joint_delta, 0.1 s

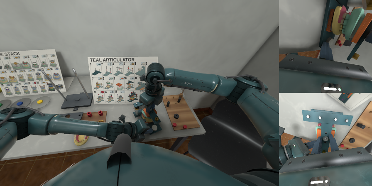R joints 70 35 -77 113 -105 96 -139, 396 -106 114, 0 1 -100, 57 -82 0, 25. L joints 64 25 -108 116 -157 35 -47, 320 -94 29, 20 -72 -67, 18 -64 74, 0. Torso joints 405. Base. Head -8 46. Camera 109 -11 534, 69 -10 -72, -14 -99 0

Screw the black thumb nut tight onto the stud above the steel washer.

R520507517510528520503500 L499498499498501501500500 B500500500
